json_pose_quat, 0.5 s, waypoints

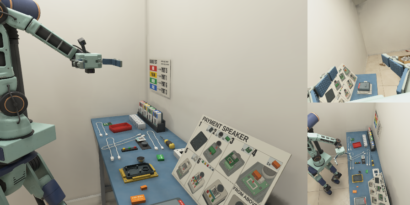R 465 46 1309, 80 -59 -7, -59 -81 -1, 138. Base. Camera 898 -672 1348, -30 93 -22, 95 31 0
{"arm": {"position": [0.465, 0.046, 1.309], "rotation": [0.210, 0.694, -0.230, 0.649], "gripper": 0.138}, "base": [0.000, 0.000, 0.000]}

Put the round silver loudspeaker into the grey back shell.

{"arm": {"position": [0.480, 0.024, 1.229], "rotation": [0.079, 0.676, -0.464, 0.568]}}
